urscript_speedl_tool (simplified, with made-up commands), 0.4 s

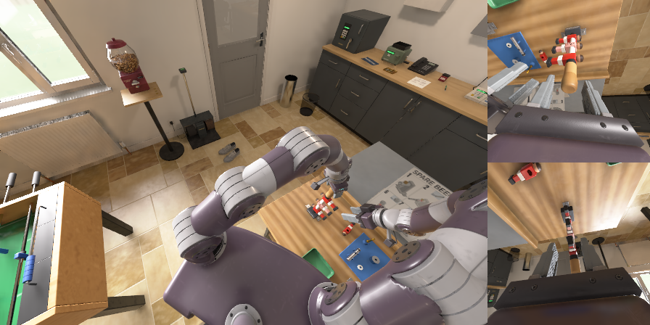R 454 715 259, -26 86 43, -87 -1 -50, 46. L 393 666 350, 34 94 5, -17 0 99, 54. Base. Camera 959, 0 80 60, 100 0 0

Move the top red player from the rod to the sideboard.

right: speedl(in_tool([0.000, 0.000, 0.000, 0.00, 0.00, 0.00]), a=5)
right: rq_move(131)
left: speedl(in_tool([0.002, -0.001, 0.132, 0.00, 0.00, 0.00]), a=5)
left: rq_move(109)
set_base([0.000, 0.000, 0.000])
